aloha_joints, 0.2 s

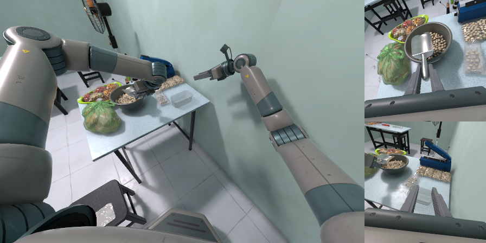R joints 62 14 -38 80 -115 66 -14, 817 36 243, 45 72 -52, 84 -55 -3, 38. L joints 105 34 -120 101 -114 96 115, 686 363 160, 27 63 -73, 78 -59 -22, 21. Torso joints 589. Camera 135 14 603, 66 11 -74, 17 -99 0
[1.838, 0.597, -2.095, 1.755, -1.992, 1.677, 2.001, 0.17, 1.082, 0.243, -0.661, 1.396, -2.013, 1.153, -0.247, 0.30, 0.589]

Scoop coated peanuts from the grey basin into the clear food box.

[1.843, 0.617, -2.097, 1.720, -1.990, 1.662, 1.928, 0.00, 1.067, 0.187, -0.725, 1.284, -2.155, 1.079, -0.198, 0.30, 0.589]
